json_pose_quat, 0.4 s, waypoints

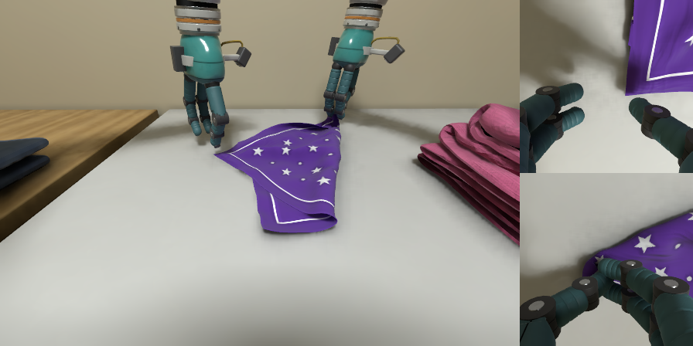R 659 -165 48, 3 7 -100, -77 64 3, 0, tips 0 -3 144, 12 1 145, -12 2 146. L 559 91 39, 6 5 -100, -83 -56 -8, 38, tips 0 28 146, 12 -27 147, -12 -27 147. Base. Head 0 32. Camera 192 0 178, 85 0 -52, 0 -100 0
{"right": {"position": [0.659, -0.165, 0.048], "rotation": [0.028, -0.425, 0.904, 0.028], "gripper": 0.000, "thumb": [0.000, -0.003, 0.144], "index": [0.012, 0.001, 0.145], "middle": [-0.012, 0.002, 0.146]}, "left": {"position": [0.559, 0.091, 0.039], "rotation": [0.038, -0.883, 0.468, -0.015], "gripper": 0.038, "thumb": [0.000, 0.028, 0.146], "index": [0.012, -0.027, 0.147], "middle": [-0.012, -0.027, 0.147]}, "base": [0.000, 0.000, 0.000], "head": [0.001, 0.550]}

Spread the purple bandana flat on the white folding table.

{"right": {"position": [0.658, -0.165, 0.047], "rotation": [0.028, -0.426, 0.904, 0.028], "thumb": [0.000, 0.022, 0.127], "index": [0.012, -0.018, 0.133], "middle": [-0.012, -0.021, 0.133]}, "left": {"position": [0.551, 0.075, 0.038], "rotation": [0.027, -0.855, 0.518, -0.014], "thumb": [0.000, 0.029, 0.146], "middle": [-0.012, -0.026, 0.147]}, "head": [0.006, 0.547]}
